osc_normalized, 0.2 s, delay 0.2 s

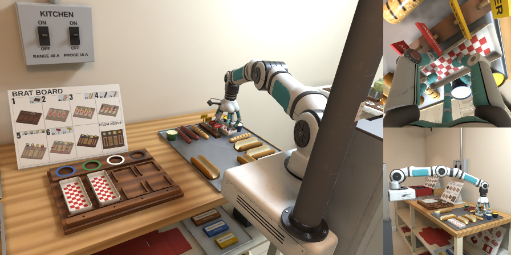R 743 -290 46, 0 0 -100, 8 -100 0, 65, tips 0 -44 147, 28 -9 144, 23 32 146, -22 31 146, -28 -9 144. Base. Camera -286 631 688, 74 -51 -44, -53 -84 9

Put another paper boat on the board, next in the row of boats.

[-0.021, 0.059, 0.255, -0.001, -0.003, -0.014, 0.37, 0.000, 0.000, 0.000, 0.000, 0.000, 0.000, 0.000, 0.000, 0.000, 0.000, 0.000, 0.000, 0.000, 0.000, 0.000, 0.000, 0.000, 0.000]
